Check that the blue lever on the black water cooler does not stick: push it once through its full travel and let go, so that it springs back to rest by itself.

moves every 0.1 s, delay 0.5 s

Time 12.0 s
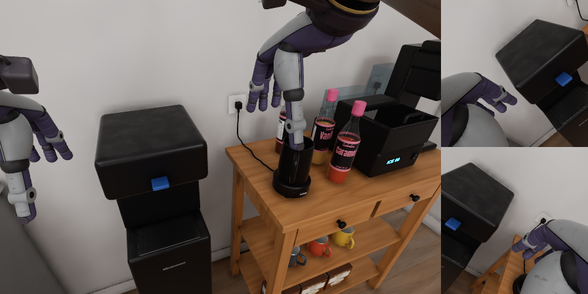C532 R517539329500600500474500597106t516488636i528615637m505616638r482616634 L435554312500600499527499404105t517512636i528385637m505384638r482384634

hold
Lt508496501i500496499m500499500
Lt540471501i501489495m500488499r500496499
Lt563438485i503473485m500473494r498484494
Lt556410463i504465475m500458482r497470485
Lt514403448i504469474m500460477r497470483
Lt486431458i502482482m500476483r497473480
Lt477464480i500497496r499489491
Lt486489495i500503503m500499499r499494494
Lt493502506i499511511m500529520r501511509
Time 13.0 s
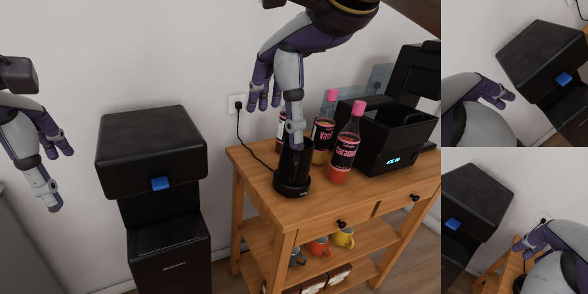C532 R517539329500600500474500597106t516488636i528615637m506616638r482616634 L435554312500600499527499404098t555487637i530373632m505372637r482379632

Lt490511514i498518516m500590523r506559525
Lt482518518i497522517m500626484r510611502
Lt473519514i498517511m500606450r509611465
Lt475512507i499508505r505573446
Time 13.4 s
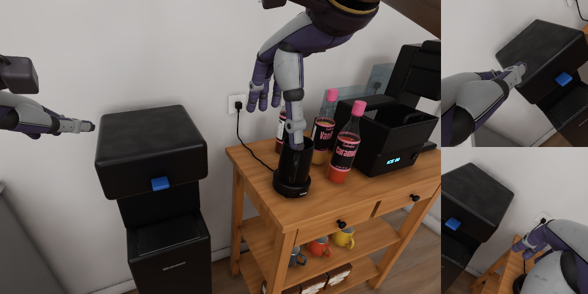C532 R517539329500600500474500597106t516488636i528615637m506616638r482616634 L435554312500600499527499404039t573394586i533343608m505335616r478346613

Li500504502
Li499507504m500503490
Lt502507497m500501495r500502491
L503504504501501500500t501503499m500500497
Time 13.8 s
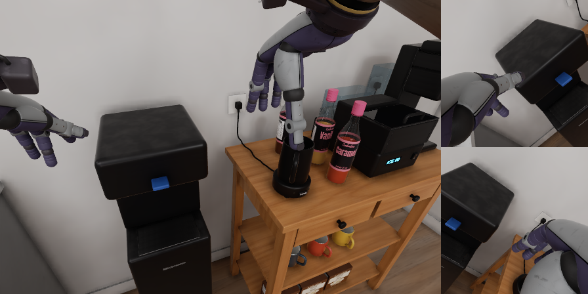C532 R517539329500600500474500597106t516488636i528615637m505616638r482616634 L435554312500600499527499404000t561402598i531361624m505418640r484402636

L507510509502502500500t501502500
L512518517504503501500t499502500
L516526523505505501500
L518531527506506501500
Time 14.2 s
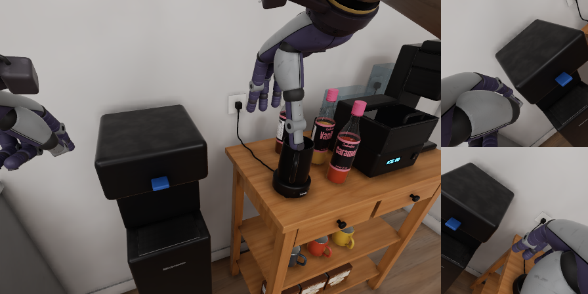C532 R517539329500600500474500597106t516488636i528615637m506616638r482616634 L435554312500600499527499404000t536410604i530371630m506472587r489474583

L518532528507506501500
L519531528506506500500
L518532529506505500500
L516533529506505500500
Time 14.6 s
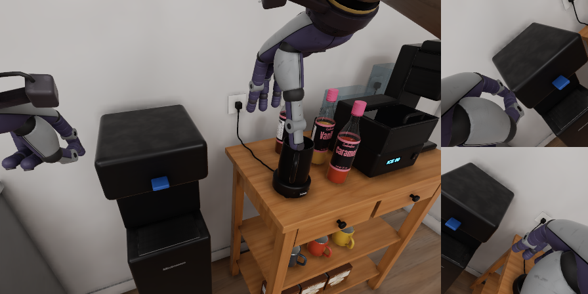C532 R517539329500600500474500597106t516488636i528615637m505616638r482616634 L438558317499600503524503403000t537413604i529376633m505472584r489475577

L514535529505505500500
L512536529505504501500
L510536529505503501500
L507533525503502500500
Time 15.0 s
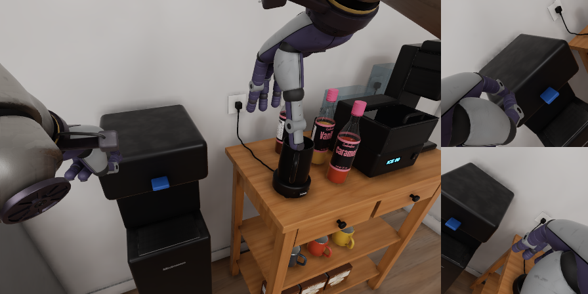C532 R517539329500600500474500597106t516488636i528615637m506616638r482616634 L446572329498599511515511402000t536414604i529376633m505472584r489475577

L504528520
L501520514
L499514509
L499508504
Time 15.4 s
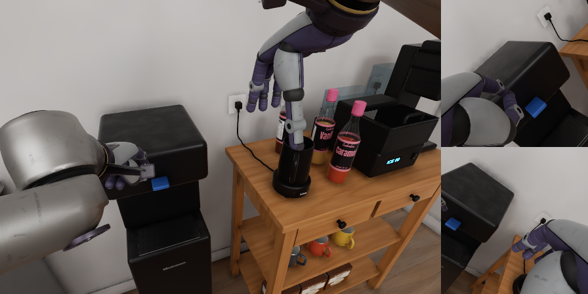C532 R517539329500600500474500597106t516488636i528615637m505616638r482616634 L452585340498598517509517402000t536414604i529376633m505472584r489475577

hold
L500500500500501500500
L500500500
hold
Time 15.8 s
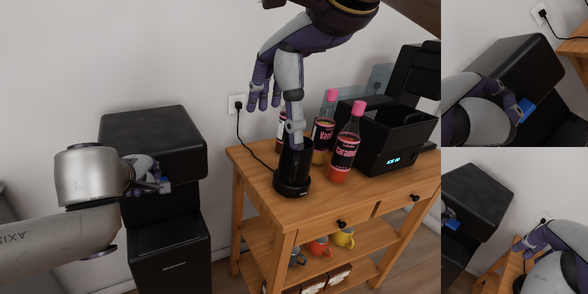C532 R517539329500600500474500597106t516488636i528615637m505616638r482616634 L455599351498598520507521402000t536414604i529376633m505472584r489475577

L499504500
L498512501
L499517501
L499519501
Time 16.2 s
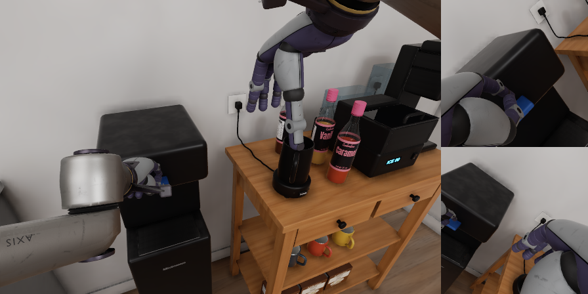C532 R517539329500600500474500597106t516488636i528615637m505616638r482616634 L454601352498598521506521402000t536414604i529376633m506472584r489475577

L499517500
L499516500
L500513500
L500512500i500500499
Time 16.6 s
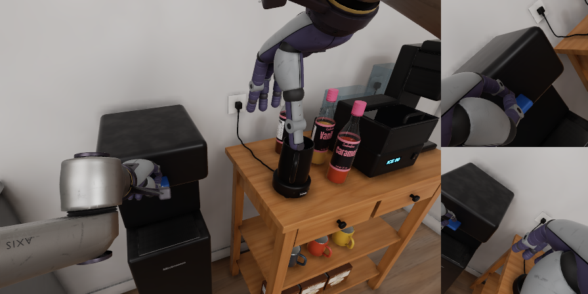C532 R517539329500600500474500597106t516488636i528615637m505616638r482616634 L454603352498598521506521402000t536414604i529376633m506472584r489475577

L500509500
Li500501500
hold
hold
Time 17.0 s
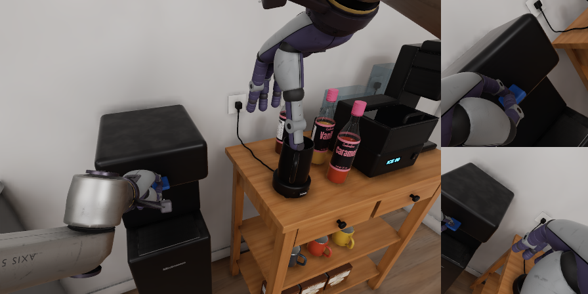C532 R517539329500600500474500597106t516488636i528615637m505616638r482616634 L454610352498598521506521402000t536414604i529376633m505472584r489475577

hold
Li500502501
L500504501i500503502
L499493501
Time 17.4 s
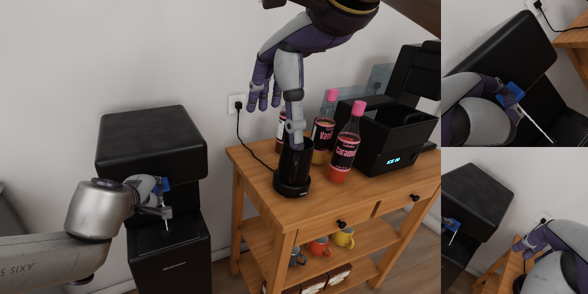C532 R517539329500600500474500597106t516488636i528615637m505616638r482616634 L454613352499597523506523403000t536414604i530374631m506472584r489475577

L499479500
L499468492
L499462483
L498461472i500499499
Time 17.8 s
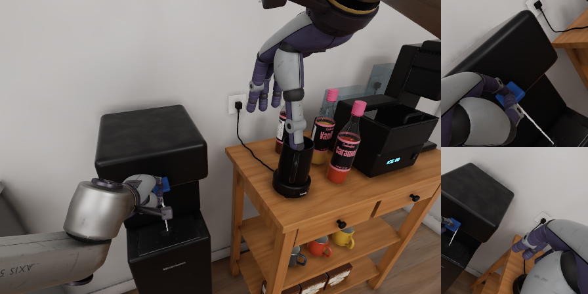C532 R517539329500600500474500597106t516488636i528615637m506616638r482616634 L454613352499597523506523403000t536414604i530374632m505472584r489475577

L497466464
L496472457
L496480455
L496486460
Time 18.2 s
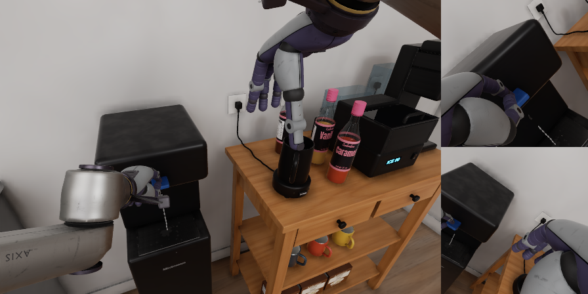C532 R517539329500600500474500597106t516488636i528615637m506616638r482616634 L453605351499598521506521402000t536414604i529377633m505472584r489475577

L497491470
L498496483
hold
L500500500
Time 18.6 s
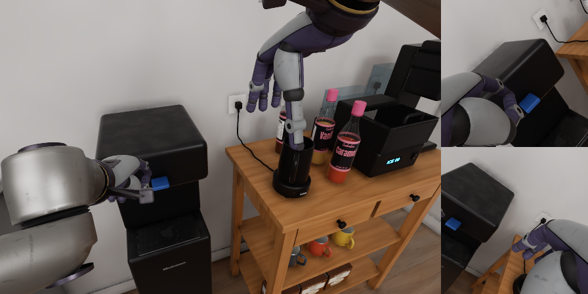C532 R517539329500600500474500597106t516488636i528615637m505616638r482616634 L452589336499598521506521402000t536414604i529376633m506472584r489475577

hold
hold
hold
hold
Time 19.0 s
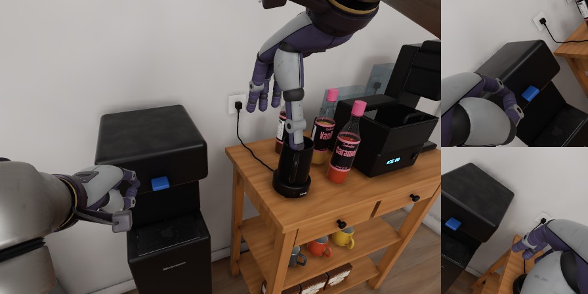C532 R517539329500600500474500597106t516488636i528615637m506616638r482616634 L451585323499598521506521402000t536414604i529376633m505472584r489475577

hold
hold
hold
hold
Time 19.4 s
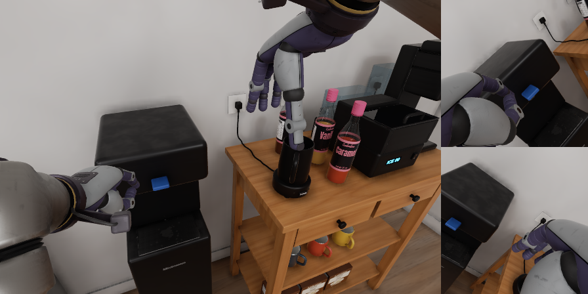C532 R517539329500600500474500597106t516488636i528615637m506616638r482616634 L451585323498598521506521402000t536414604i529376633m505472584r489475577

hold
hold
hold
hold
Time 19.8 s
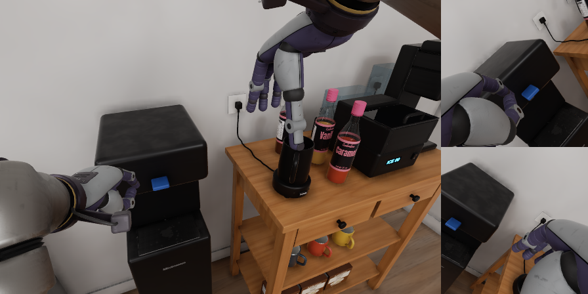C532 R517539329500600500474500597106t516488636i528615637m506616638r482616634 L451585323498598521506521402000t536414604i529376633m505472584r489475577

hold
hold
hold
hold
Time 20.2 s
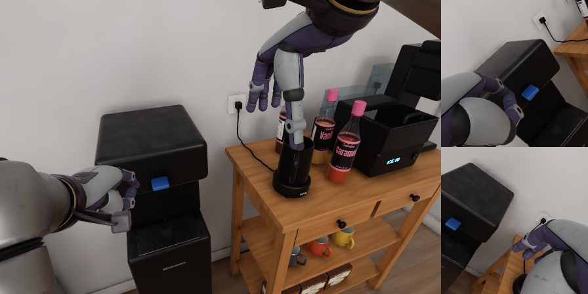C532 R517539329500600500474500597106t516488636i528615637m505616638r482616634 L451585323498598521506521402000t536414604i529376633m506472584r489475577

hold
hold
hold
hold
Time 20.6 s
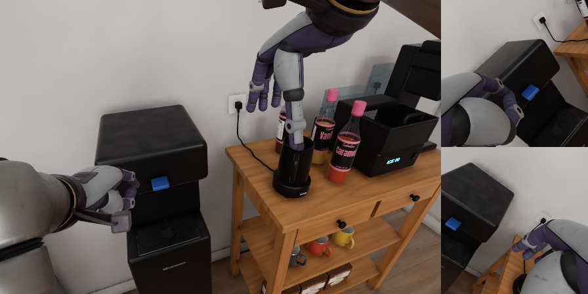C532 R517539329500600500474500597106t516488636i528615637m505616638r482616634 L451585323498598521506521402000t536414604i529376633m505472584r489475577

done
